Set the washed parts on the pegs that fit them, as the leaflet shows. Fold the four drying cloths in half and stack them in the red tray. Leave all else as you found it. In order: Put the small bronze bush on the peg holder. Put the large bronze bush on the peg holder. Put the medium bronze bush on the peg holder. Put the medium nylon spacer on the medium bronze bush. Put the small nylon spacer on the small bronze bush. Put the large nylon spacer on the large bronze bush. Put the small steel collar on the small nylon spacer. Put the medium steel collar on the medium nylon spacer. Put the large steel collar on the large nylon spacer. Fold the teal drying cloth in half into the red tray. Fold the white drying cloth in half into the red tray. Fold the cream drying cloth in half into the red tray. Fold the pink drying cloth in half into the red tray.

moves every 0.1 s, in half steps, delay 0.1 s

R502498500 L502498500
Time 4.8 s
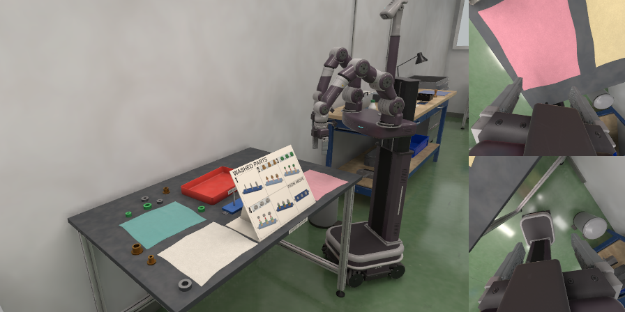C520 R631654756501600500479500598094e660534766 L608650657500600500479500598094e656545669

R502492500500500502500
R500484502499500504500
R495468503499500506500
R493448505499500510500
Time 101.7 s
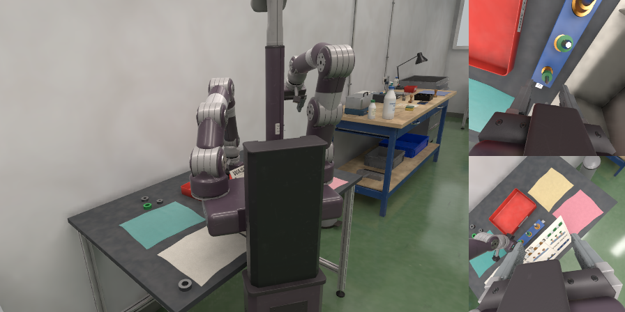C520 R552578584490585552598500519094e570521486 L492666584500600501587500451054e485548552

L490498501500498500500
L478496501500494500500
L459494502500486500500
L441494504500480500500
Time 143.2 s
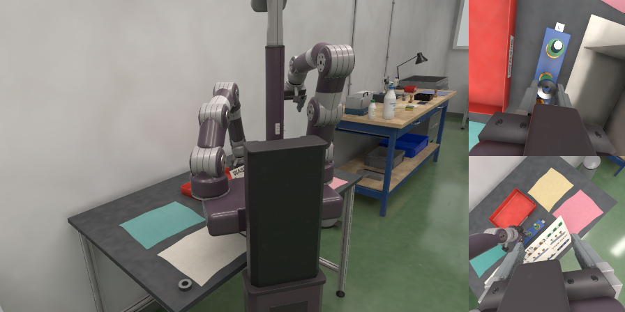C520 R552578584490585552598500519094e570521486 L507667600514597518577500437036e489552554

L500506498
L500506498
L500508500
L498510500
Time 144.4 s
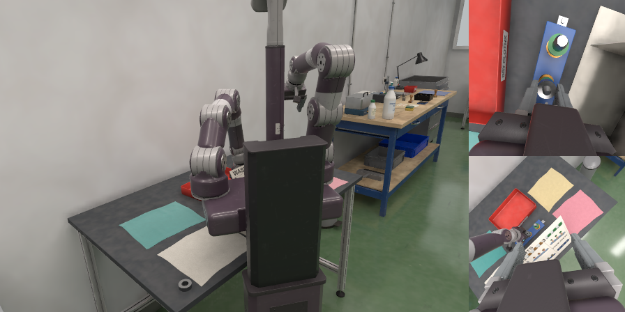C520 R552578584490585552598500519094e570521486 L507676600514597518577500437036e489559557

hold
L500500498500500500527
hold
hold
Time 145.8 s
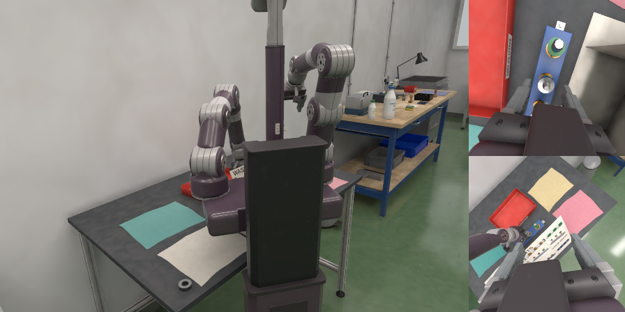C520 R552578584490585552598500519094e570521486 L507668600514597518577501437063e489554554

L500490500
hold
hold
hold
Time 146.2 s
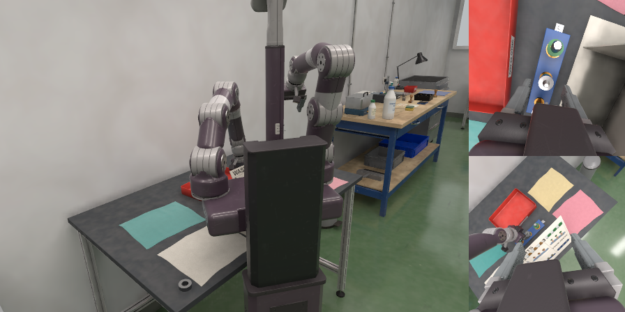C520 R552578584490585552598500519094e570521486 L507666600514597518577500437063e488552553

L493498493500496500500
L486496484500492500500
L474494470500484500500
L462494458500478502500
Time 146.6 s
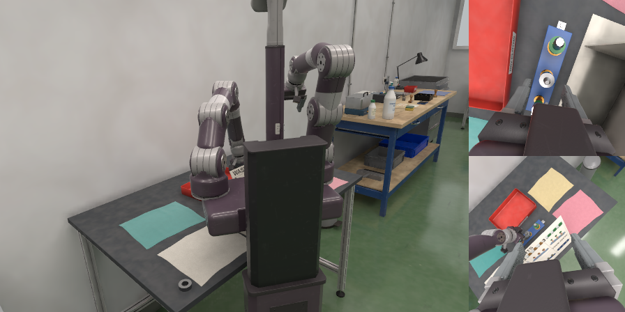C520 R552578584490585552598500519094e570521486 L505665598513597518580500440063e488551553

L451494448497472504500
L445494448497468504500
L444494456498466502500
L444494466496466501500
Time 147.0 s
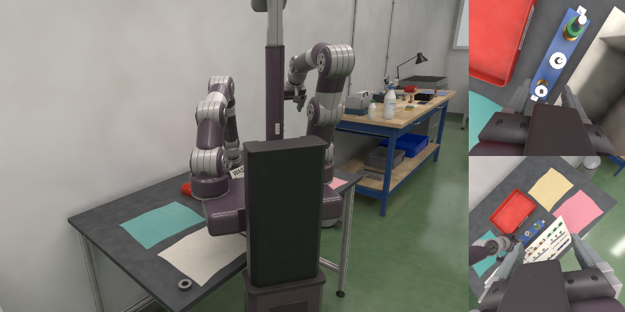C520 R552578584490585552598500519094e570521486 L495664588508598520591501458063e485546549

Re500500498 L444496480496466501500e478482513
L443498492496466501500
L439500499496464501500
L433500500498464502500
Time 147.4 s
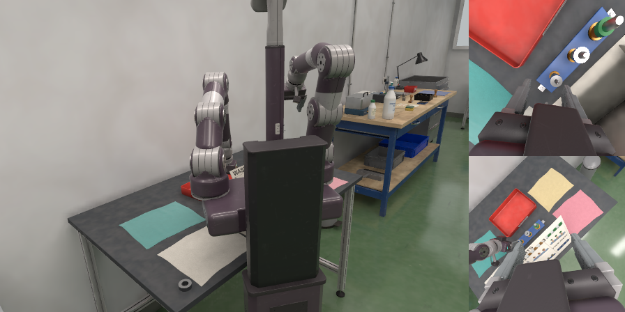C520 R552578584490585552598500519094e570521486 L484663585503598518598500481063e480542549

L427500500498466502500
L423498501496466501500
L417496500496466501500
L414498496498466502500
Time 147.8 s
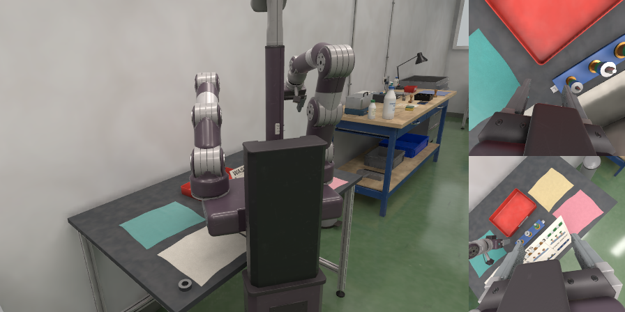C520 R552578584490585552598500519094e570521486 L469663585499599516600500506063e472542550

L411498489498468500500
L409498487498468500500
L408500481498472500500
L409500473498474502500
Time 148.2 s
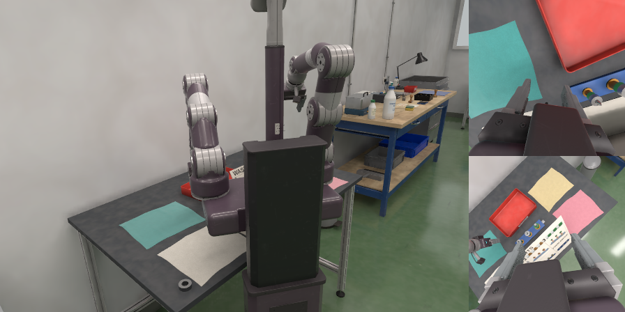C520 R552578584490585552598500519094e570521486 L451663583496599514596500529063e461543549

L408500469496476501500
L410500467496476499500
L412502463498476500500
L417502458498476500500
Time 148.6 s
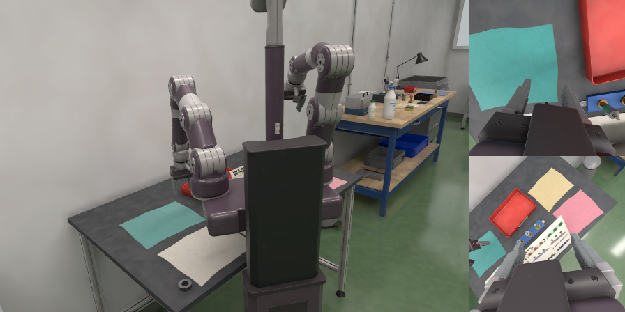C520 R552578584490585552598500519094e570521486 L433664577495599511589500545063e449543546

L421502448498478502500
L425502443498480502500
L430502437498480500500
L431502433498480500500
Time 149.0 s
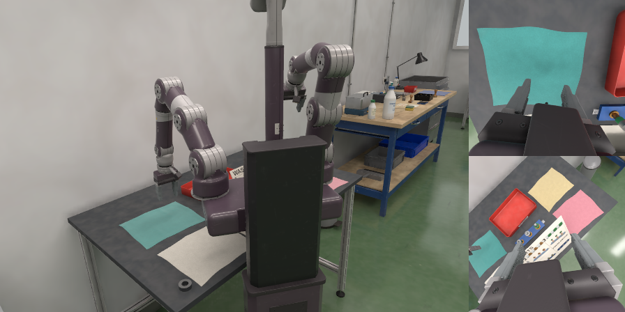C520 R552578584490585552598500519094e570521486 L417665566494599509581500558063e438544540

L433502432498482500500
L433502432498482502500
L437502430498480502500
L442502427498480500500
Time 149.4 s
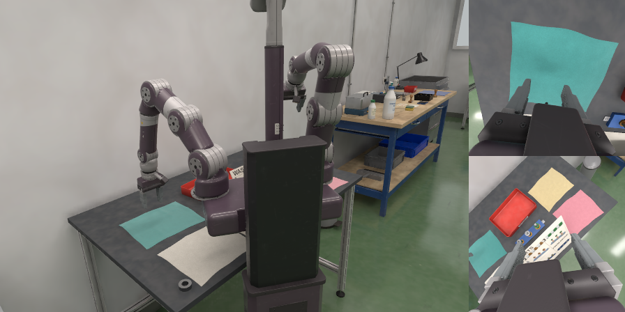C520 R551578584490585552598500519094e570521486 L403666552493600507572500569063e428545532

L449504422498480500500
L455504417498480500500
L464504412498480500500
L470504411498478500500
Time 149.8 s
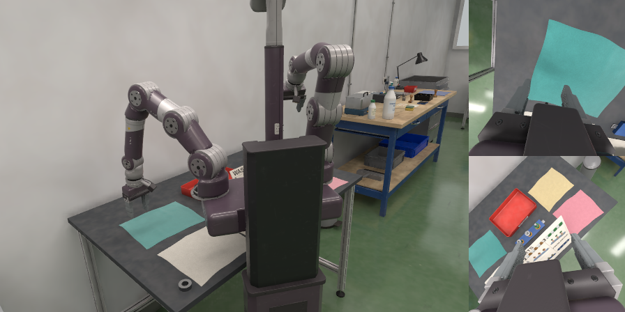C520 R551578584490585552598500519094e570521486 L392667536494600506562500579063e421545522

L475506409496478499500
L477506408496478499500
L481506408498478498500
L485506409498478498500
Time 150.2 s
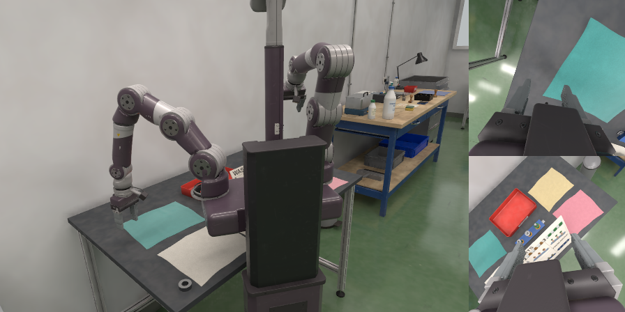C520 R551578584490585552598500519094e570521486 L387668518494600503548500588063e415546510

L493508406496474497500
L499510407496470497500
L507512408498466498500
L511512409498466498500
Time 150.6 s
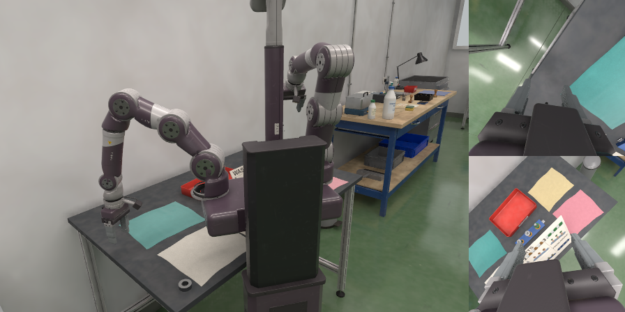C520 R551578584490585552598500519094e570521486 L385670499496600502530499595063e412548498

L517514413496466497500
L519514422496466497500
L522514432498466498500
L523514439499466496500
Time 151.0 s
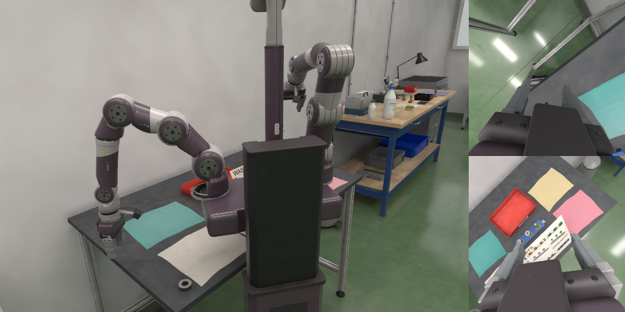C520 R551578584490585552598500519094e570521486 L388673481498600500506500600063e411550486

L524514449499470496500
L520512456498474498500
L514508470498480500500
L510504483498488500500
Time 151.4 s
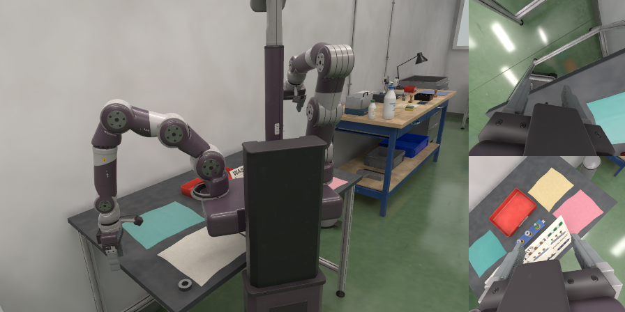C520 R551578583490585552598500519094e570521486 L393676471500600500485500599063e411552477

L507500493
hold
L500498500500500500500
hold
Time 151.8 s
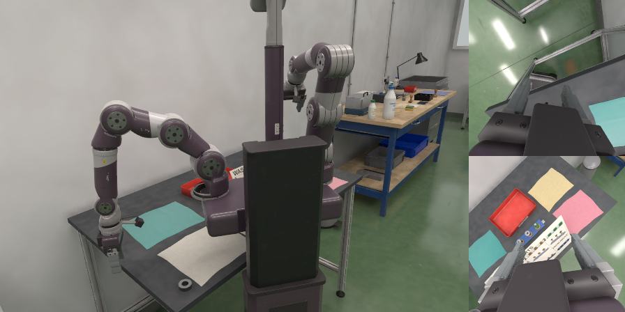C520 R551578584490585552598500519094e570521486 L393677469500600500481500598063e412553475

hold
hold
hold
L503498505
L505498505
